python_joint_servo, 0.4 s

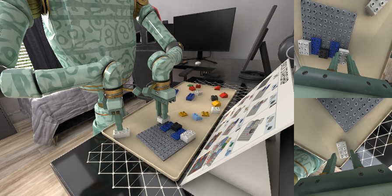R joints 43 33 -80 114 78 -108 57, 305 -107 61, 0 0 -100, 83 -56 0, 41. L joints 43 17 -70 94 78 -113 7, 381 52 58, 0 -1 -100, -99 11 0, 24. Torso joints 389. Base. Camera 730 -321 372, -69 59 -42, 67 74 -7
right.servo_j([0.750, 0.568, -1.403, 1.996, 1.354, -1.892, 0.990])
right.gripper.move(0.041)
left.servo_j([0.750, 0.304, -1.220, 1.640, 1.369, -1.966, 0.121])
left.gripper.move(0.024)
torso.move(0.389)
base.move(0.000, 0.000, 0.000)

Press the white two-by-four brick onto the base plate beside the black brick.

right.servo_j([0.736, 0.566, -1.405, 1.976, 1.328, -1.868, 0.967])
left.servo_j([0.741, 0.303, -1.221, 1.632, 1.354, -1.952, 0.117])
left.gripper.move(0.001)
